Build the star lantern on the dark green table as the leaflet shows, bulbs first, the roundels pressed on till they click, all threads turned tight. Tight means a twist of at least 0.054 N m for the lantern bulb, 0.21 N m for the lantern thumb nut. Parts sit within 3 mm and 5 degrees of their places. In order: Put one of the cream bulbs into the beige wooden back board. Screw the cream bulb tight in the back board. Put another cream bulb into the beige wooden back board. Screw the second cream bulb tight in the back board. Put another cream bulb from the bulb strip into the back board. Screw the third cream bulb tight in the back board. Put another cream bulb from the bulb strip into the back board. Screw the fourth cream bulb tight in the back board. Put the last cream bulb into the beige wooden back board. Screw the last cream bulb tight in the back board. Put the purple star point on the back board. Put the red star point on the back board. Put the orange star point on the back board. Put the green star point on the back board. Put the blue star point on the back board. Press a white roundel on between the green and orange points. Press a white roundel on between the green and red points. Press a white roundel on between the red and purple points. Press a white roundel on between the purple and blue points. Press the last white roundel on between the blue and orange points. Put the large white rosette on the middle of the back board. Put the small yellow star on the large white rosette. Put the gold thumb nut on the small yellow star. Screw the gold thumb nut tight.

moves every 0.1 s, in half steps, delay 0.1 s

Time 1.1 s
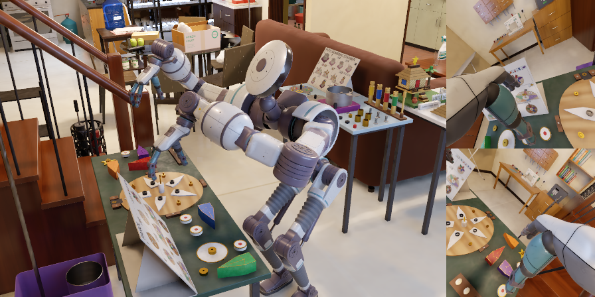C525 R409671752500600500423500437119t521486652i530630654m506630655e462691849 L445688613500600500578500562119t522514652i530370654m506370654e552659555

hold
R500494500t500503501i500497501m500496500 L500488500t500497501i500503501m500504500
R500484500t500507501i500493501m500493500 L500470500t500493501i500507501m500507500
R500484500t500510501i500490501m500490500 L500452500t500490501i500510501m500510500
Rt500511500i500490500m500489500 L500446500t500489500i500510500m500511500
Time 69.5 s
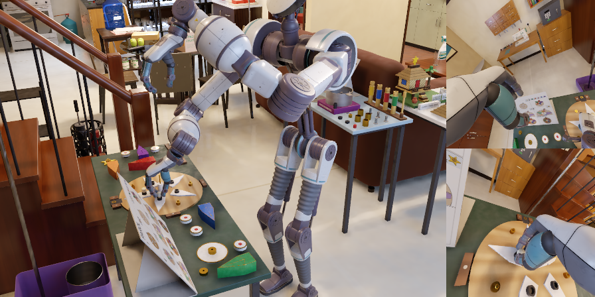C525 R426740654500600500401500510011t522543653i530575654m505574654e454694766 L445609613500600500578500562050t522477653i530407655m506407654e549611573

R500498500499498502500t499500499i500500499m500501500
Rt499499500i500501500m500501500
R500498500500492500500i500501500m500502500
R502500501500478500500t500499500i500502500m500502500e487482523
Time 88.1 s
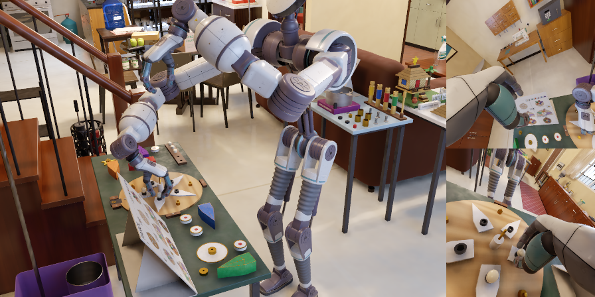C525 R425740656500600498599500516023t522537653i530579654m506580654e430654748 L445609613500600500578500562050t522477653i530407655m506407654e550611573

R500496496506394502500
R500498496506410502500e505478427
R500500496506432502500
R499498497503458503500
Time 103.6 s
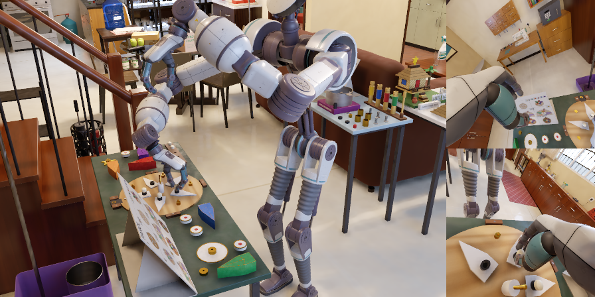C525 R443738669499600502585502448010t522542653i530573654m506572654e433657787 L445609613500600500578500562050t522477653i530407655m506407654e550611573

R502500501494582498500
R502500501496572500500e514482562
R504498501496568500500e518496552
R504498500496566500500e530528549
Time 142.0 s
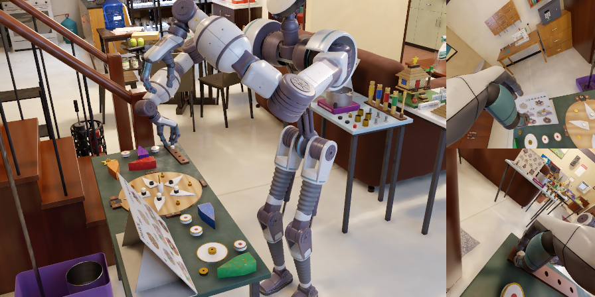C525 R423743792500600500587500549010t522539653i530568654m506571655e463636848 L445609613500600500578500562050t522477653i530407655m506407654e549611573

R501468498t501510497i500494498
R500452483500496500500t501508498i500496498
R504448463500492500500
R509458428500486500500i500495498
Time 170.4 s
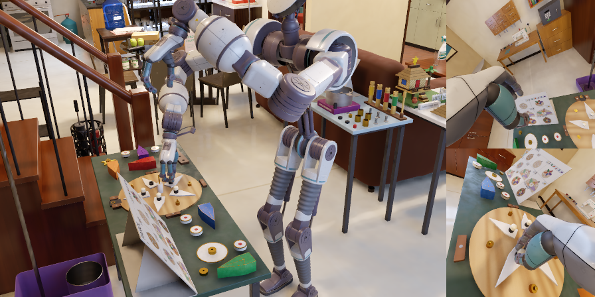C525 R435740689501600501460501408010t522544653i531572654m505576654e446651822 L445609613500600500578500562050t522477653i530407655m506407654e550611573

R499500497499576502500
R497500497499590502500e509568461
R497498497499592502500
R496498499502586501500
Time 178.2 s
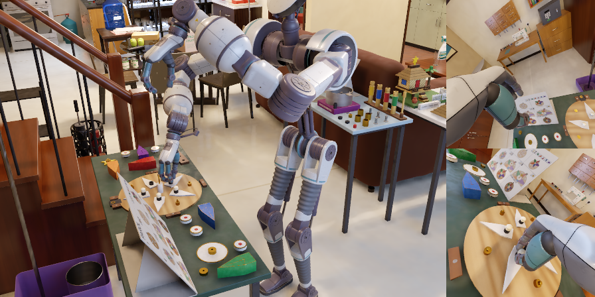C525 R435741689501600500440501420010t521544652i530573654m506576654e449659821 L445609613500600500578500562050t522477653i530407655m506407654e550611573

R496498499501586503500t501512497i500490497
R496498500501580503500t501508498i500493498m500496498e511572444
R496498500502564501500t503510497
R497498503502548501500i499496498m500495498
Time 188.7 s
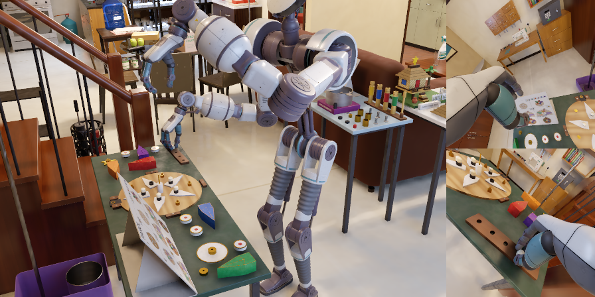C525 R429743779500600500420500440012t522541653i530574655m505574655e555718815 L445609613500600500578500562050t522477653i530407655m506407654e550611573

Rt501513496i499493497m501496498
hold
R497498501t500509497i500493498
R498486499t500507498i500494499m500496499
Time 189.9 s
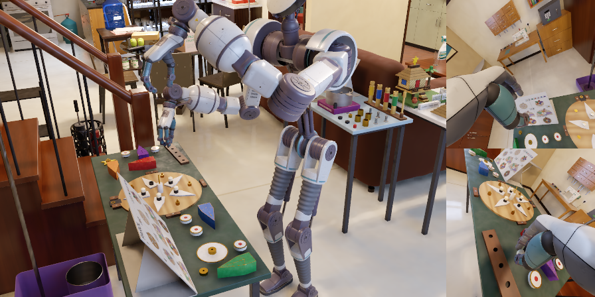C525 R425730759500600501474501403010t522543653i530573655m505573655e525710828 L445609613500600500578500562050t522477653i530407655m506407654e550611573

R484494421498420499500e370468498
R483496422498420499500e368468484
R485500423499420497500e371468472
R485500423499420497500e373468456
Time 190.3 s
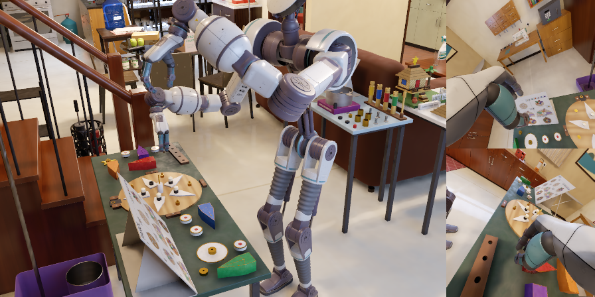C525 R422729742500600500532501405010t522543653i530573655m505573655e498703825 L445609613500600500578500562050t522477653i530407655m506407654e549611573

R485498423498420499500e370454459
R486498426498422499500e365426472
R486500432500424500500e377434458
R484498431500426500500
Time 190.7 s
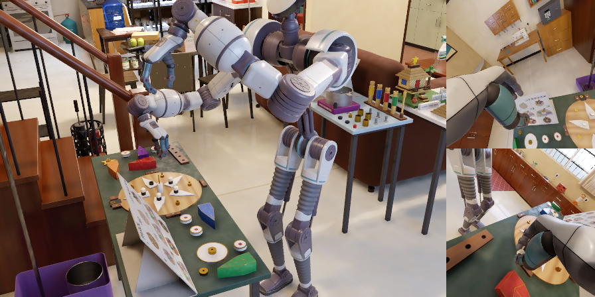C525 R419729727500600500579501439010t522543653i530573655m505573655e471691817 L445608613500600500578500562050t522477653i530407655m506407654e550611573

R488502428498426499500
R486498428500428500500
R487498430500432500500e435480403
R489500431500436500500e428452422
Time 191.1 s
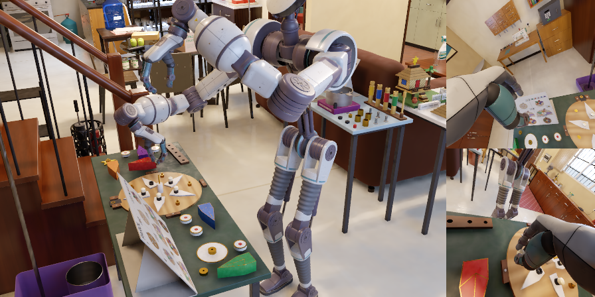C525 R416730712501600500599499487010t522543653i530573655m505573655e456688796 L445609613500600500578500562050t522477653i530407655m506407654e549611573

R488502433501438503500e424432431
R487502435501440503500e427424430
R489506431500442500500e436430423
R488510428500442500500e445438416
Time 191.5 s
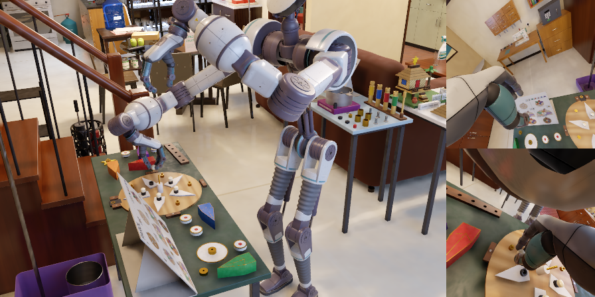C525 R414731698501600500595499532010t522543653i530573655m505573655e440673780 L445609613500600500578500562050t522477653i530407655m506407654e550611573

R489514440499452502500e460450426
R494518461499466502500e477464450
R497518481499480502500e487474473
R500514496e491484490
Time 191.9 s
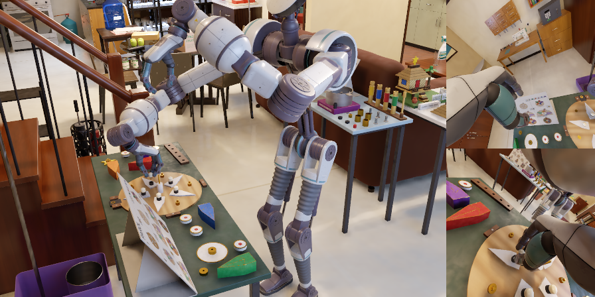C525 R412735689500600500582499557010t522543653i530573655m505573655e434665768 L445609613500600500578500562050t522477653i530407655m506407654e550611573

R500508500e494486500
R500504500t499507498i500495499e493486502
Re495490502
hold
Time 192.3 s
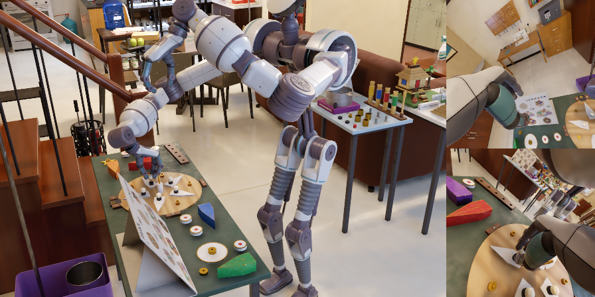C525 R412736689500600500582500557010t522543653i530573655m505573655e433662768 L445609613500600500578500562050t522477653i530407655m506407654e550611573

hold
hold
hold
Re496494499
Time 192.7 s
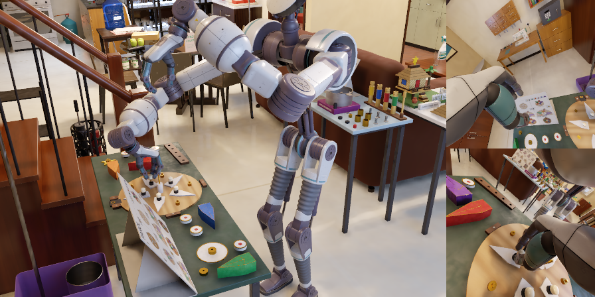C525 R412736689500600500582500557010t521542653i530573655m505573655e433662768 L445609613500600500578500562050t522477653i530407655m506407654e549611573

R498502499
R498504499e494486498
R500510500e493484497
R500510500e493484497
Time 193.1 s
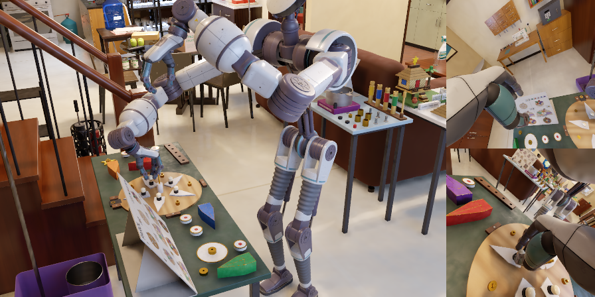C525 R412737688500600500582500557010t521542653i530573655m505573655e431659767 L445609613500600500578500562050t522477653i530407655m506407654e550611573

R499510502501502498500e494488498
R499506502500510500500e495484502
R499504502500524500500t501509497i499495498e497490512
R499504504498546499500t502510497
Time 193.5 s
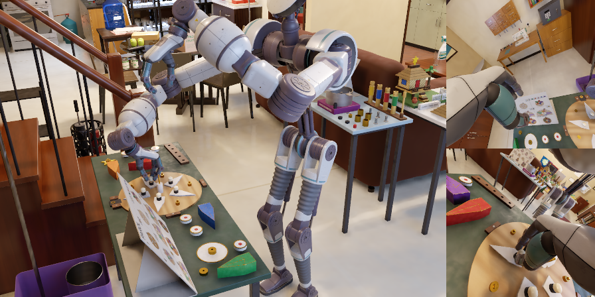C525 R412738688500600500587500550010t521543653i530572655m505574655e430657768 L445608613500600500578500562050t522477653i530407655m506407654e550611573

R500504504498568499500t502511497i499494498m501495498
R500504504498592499500i500494498
R503504503498608499500
R505504504498616499500
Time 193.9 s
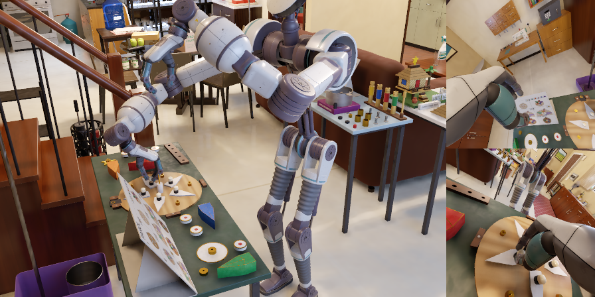C525 R412738689499600501599501489010t521543653i530572655m506574654e433659781 L445609613500600500578500562050t522477653i530407655m506407654e550611573

R505504504498618499500
R503502503496614499500
R504502501496608499500e532478609
R502502501496596499500
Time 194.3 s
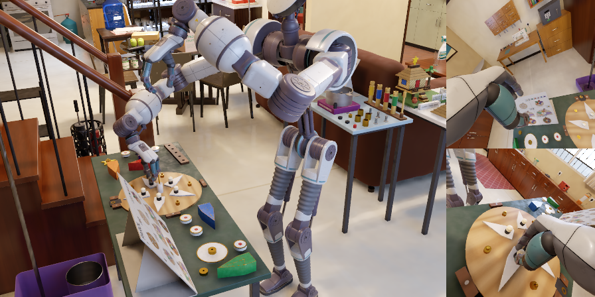C525 R413738689500600502559502419010t521543653i530572655m506574655e439658804 L445609613500600500578500562050t522477653i530407655m506407654e550611573

R502500501494580500500
R502500501496572500500
R503500499498568499500e523494546
R503500499498566499500e532522539
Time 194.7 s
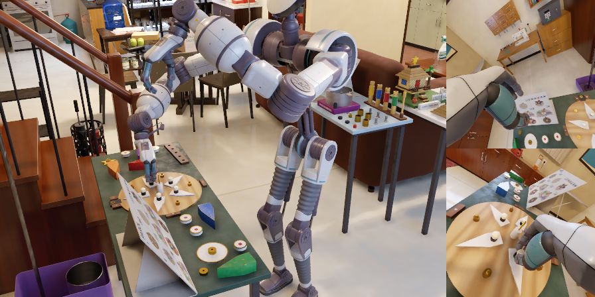C525 R413738689501600501507501400010t521543653i530573655m506574655e444654815 L445609613500600500578500562050t522477653i530407655m506407654e550611573

R501500498497564501500e541544531
R501500498497564501500e542554523
R501500498499566502500
R501500498499568502500
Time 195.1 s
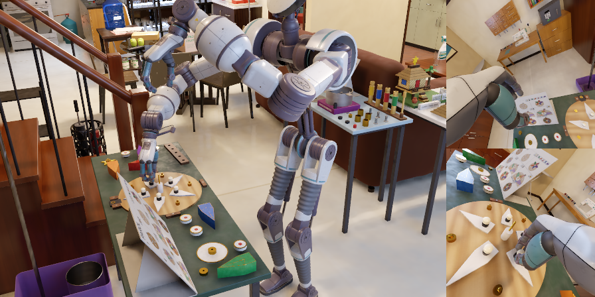C525 R414738688501600500460501408010t521543653i530573655m506574655e451664820 L445609613500600500578500562050t522477653i530407655m506407654e550611573

R499500497499570502500
R497500497499578502500
R497500497502594501500
R495500496502606501500
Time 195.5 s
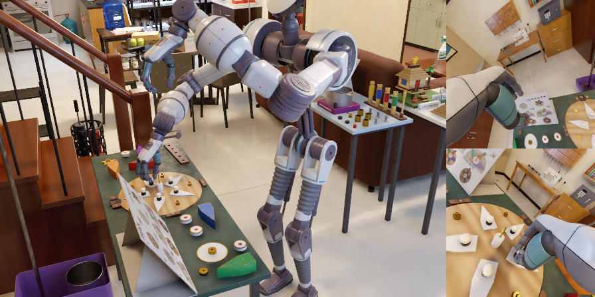C525 R414739687502600499416501446010t522543653i530573655m506574655e458678815 L445609613500600500578500562050t522477653i530407655m506407654e550611573

R493500497502612501500
R494500498504612501500e522590384
R494500498506600502500e510564383
R496498499506578502500
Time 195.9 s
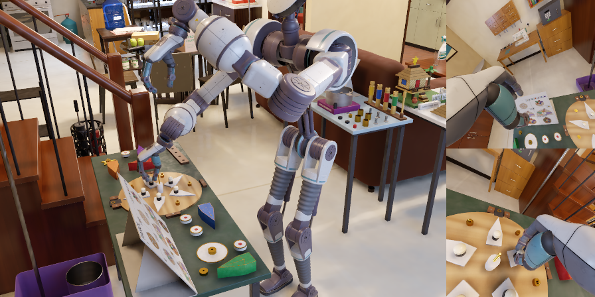C525 R413739687502600498402502521010t522542653i530572655m506573654e463696794 L445609613500600500578500562050t522477653i530407655m506407654e549611573

R498498499504544501500
hold
R497498501
hold
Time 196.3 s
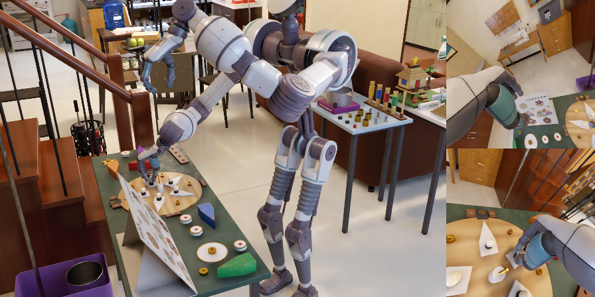C525 R413739687501600499408501539010t522542653i530572655m506573654e464700787 L445609613500600500578500562050t522477653i530407655m506407654e550611573

hold
R499500502t501507498i499496499m500497499
R501502503t500502500i500499500m500499500
R501504503500498500500t500499500i500501500m500501500
R501504503500494500500
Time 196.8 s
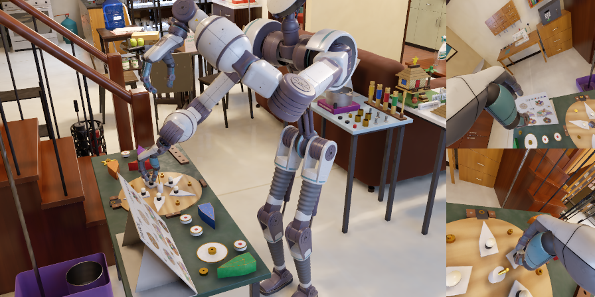C525 R413739687501600500408501539011t522542654i530573655m506574655e464700787 L445609613500600500578500562050t522477653i530407655m506407654e550611573

R501502503500484500500t500499500i500501500m500502500
R501502503500468500500t500499500i500501500e488476541
R501502503500444500500t500496500i500504500m500504500
R503500503499420502500t499494500i500507500m500505500
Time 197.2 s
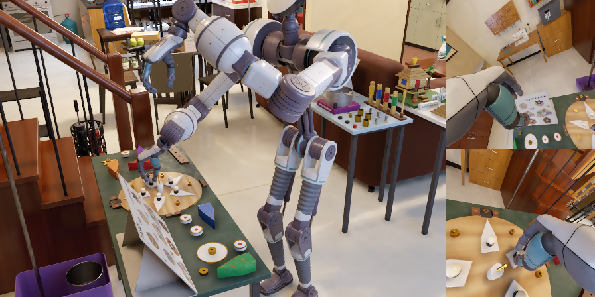C525 R413739687501600500402500522015t522540654i530575655m506575655e462695795 L445609613500600500578500562050t522477653i530407655m506407654e550611573

R502500505497402501500m500504500e474414610
R504500506498394499500t499499500i500503500
R502498505496398499500i499500500
R503498503494404498500
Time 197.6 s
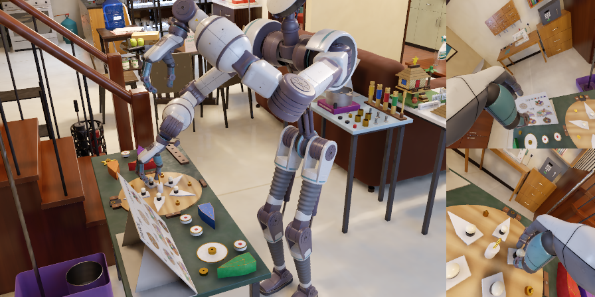C525 R413739688499600502412501452025t521535654i530581655m506580655e456677815 L445609613500600500578500562050t522477653i530407655m506407654e549611573

R500498504497412497500
R499498504497424497500
R499498504494432498500
R499500504496434499500e470446499
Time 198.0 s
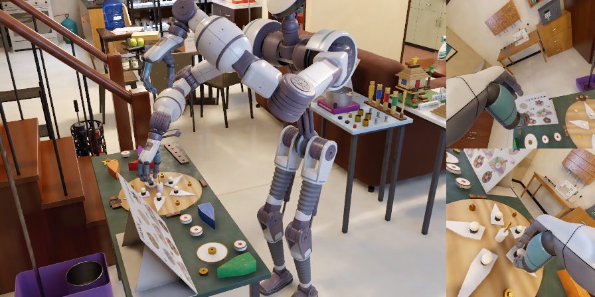C525 R414739688499600502455501410024t521536654i529580655m506580655e451663820 L445609613500600500578500562050t522477653i530407655m506407654e549611573

R497500503499436497500
R495498502499438497500
R499500502499438497500
R497500501499434497500
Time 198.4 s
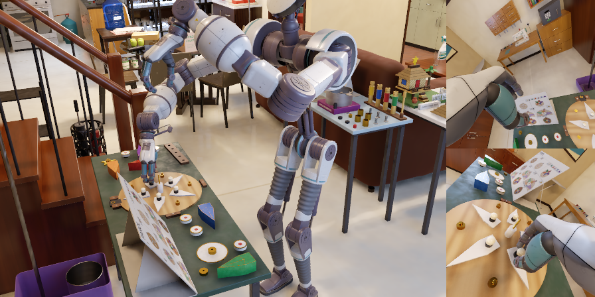C525 R413739689499600501501501400024t521536654i529580655m506580655e446658817 L445609613500600500578500562050t522477653i530407655m506407654e549611573

R497500501499426497500
R498498499501420498500
R498500499503410499500
R496500499503396499500
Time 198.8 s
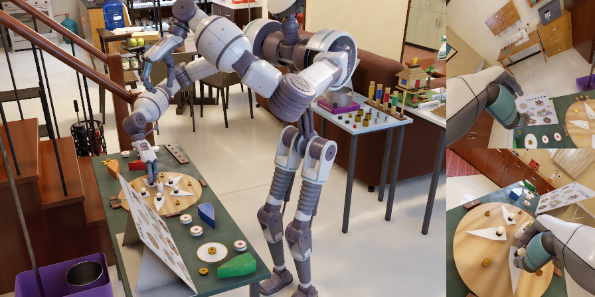C525 R413739690499600500554500416024t521536654i529580655m506580655e442663804 L445609613500600500578500562050t522477653i530407655m506407654e549611573

R495500496503388499500e466514385
R496498494503388499500
R496498494504388501500
R497498497504386501500e476488393
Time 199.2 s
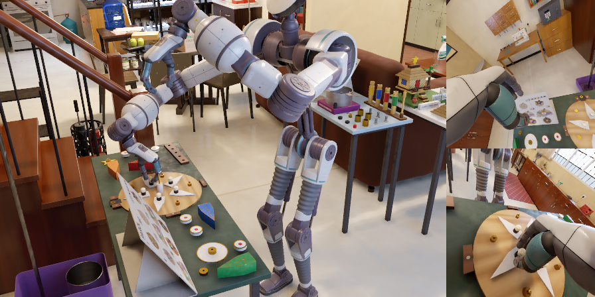C525 R412739689500600498598500481024t521536654i529580655m506580655e436665782 L445609613500600500578500562050t522477653i530407655m506407654e549611573

R500496496504398501500e475472411
R498496495506414502500e473456431
R499500497506440502500e478462453
R500500500504466500500
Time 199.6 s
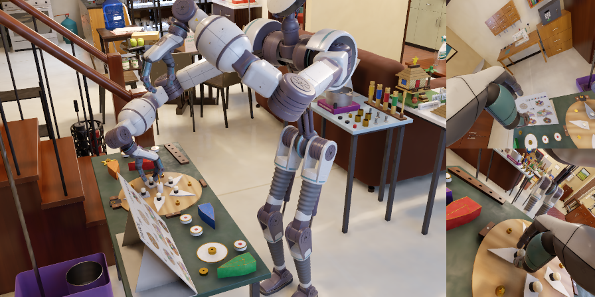C525 R411739688500600499588501548024t521536654i529580655m506580655e431658768 L445609613500600500578500562050t522477653i530407655m506407654e550611573

R500498500503484499500
hold
hold
hold
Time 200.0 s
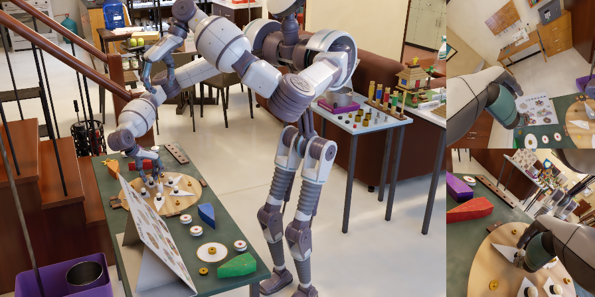C525 R411738689501600500582499557024t521536654i529580655m506580655e431657766 L445609613500600500578500562050t522477653i530407655m506407654e549611573

R500502500t500502500i500498500m500499500
R500502500499502502500t500506500i500495500m500495500
R500502500499504502500t500506500i500494500m500494500
R500500500500506500500t500506500i500494500m500494500
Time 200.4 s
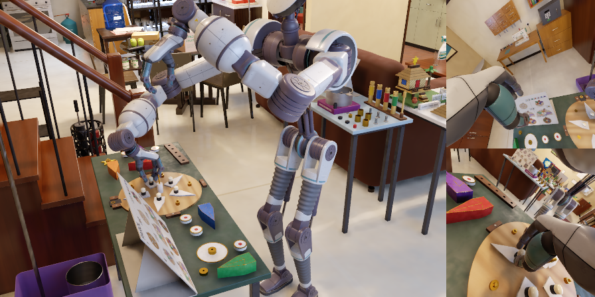C525 R411739688500600500583500556016t521541654i529576655m506577655e431657767 L445609613500600500578500562050t522477653i530407655m506407654e550611573

R500500500500516500500t500506500i500494500m500499500
R500500500500530500500t500501499m500500499
R499502502498552499500t500505498i500496498m500496498
R501502503498572499500t501509497i500494498m501494498e508506550
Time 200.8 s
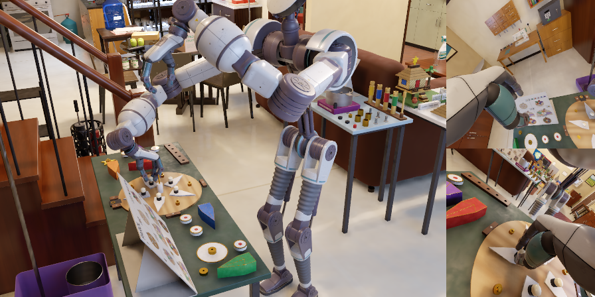C525 R412739689500600500593500536012t521542653i530573655m505577655e431659770 L445609613500600500578500562050t522477653i530407655m506407654e550611573

R503502503498592499500t502511497i500493497m501493498
R501502503498608499500t502512497
R501502503498614499500i500493497e523498610
R501502503496614499500t501511497
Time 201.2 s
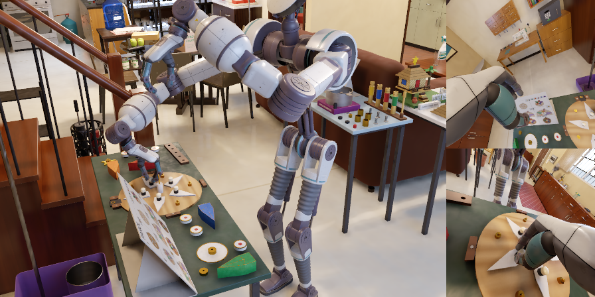C525 R413739689499600502593501462010t522544653i530572655m506576655e435659788 L445609613500600500578500562050t522477653i530407655m506407654e550611573

R501502503496610499500
R501500503496604500500e530476602
R500500500496590500500
R499500502496574500500
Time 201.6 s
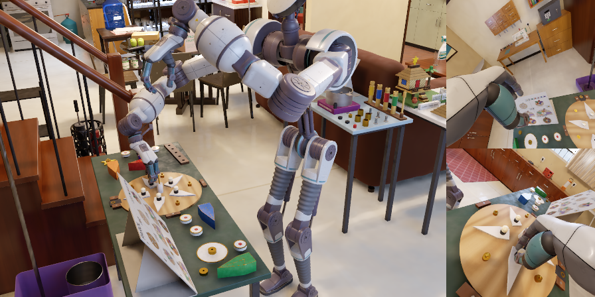C525 R413739689500600502542502409010t523544653i531573654m506576655e440655808 L445608613500600500578500562050t522477653i530407655m506407654e550611573

R500500500496564500500
R500502500497562501500
R500502500497562501500e518500535
R500500500497560501500e531528531
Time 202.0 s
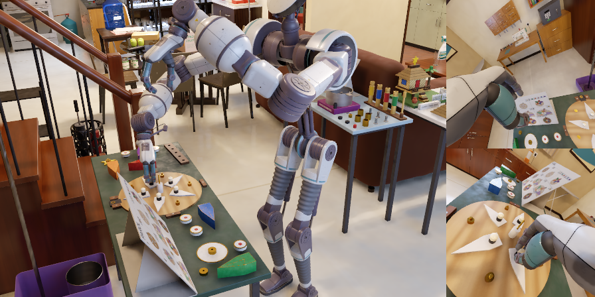C525 R414739689501600501496501400009t523545653i531573654m506576655e444653817 L445609613500600500578500562050t522477653i530407655m506407654e550611573

R498500499497560501500e539552526
R497502501499564502500
R497502501499566502500
R496500500499568502500t499510497m500493497
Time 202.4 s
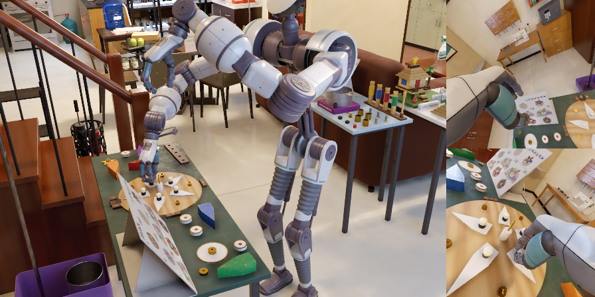C525 R414739688501600500451500413009t523545653i531573654m506576655e451663820 L445609613500600500578500562050t522477653i530407655m506407654e550611573

R496500500501572503500
R496500499502584501500
R494500498502598501500
R494500500502606501500
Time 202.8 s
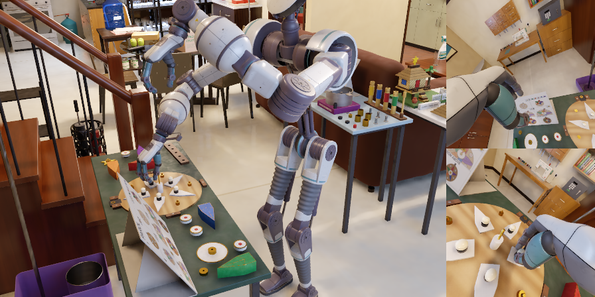C525 R414740687502600499410501457009t524544653i531573654m506575655e456678813 L445609613500600500578500562050t522477653i530407655m506407654e550611573

R494500500504610501500e527596394
R496500500504604501500t497511496m500496498e512572389
R496500500504588501500
R497500501506554502500
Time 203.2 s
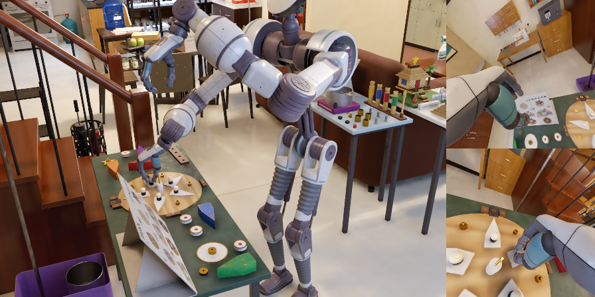C525 R413740687501600498405501530009t523542654i531571654m505573654e461695792 L445609612500600500578500562050t522477653i530407655m506407654e549611573

R499498502506522500500
hold
R500500504502498501500
hold
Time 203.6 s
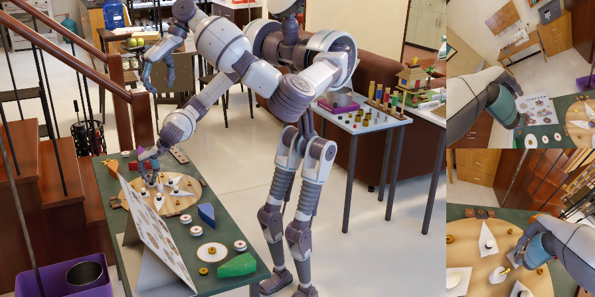C525 R413740687500600499408500540010t523542653i531571654m505573654e462697788 L445609613500600500578500562050t522477653i530407655m506407654e550611573

hold
Rt498511497i499496499m501497499
R501498503t499504499i500498500m500499500
R503498503501496498500t500499500i500501500m500501500
R503500503501492498500
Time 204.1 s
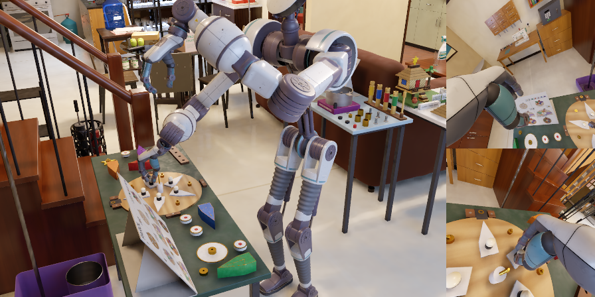C525 R413739687500600500408500540011t523542654i531572655m505574654e462697788 L445609613500600500578500562050t522477653i530407655m506407654e549611573

R503500503500480500500t500499500
R504500501500466500500i500501500m500502500e486470542
R503500503500442500500t499498500i500502500m500503500
R504500501500418500500t498495499i500505499m500505500
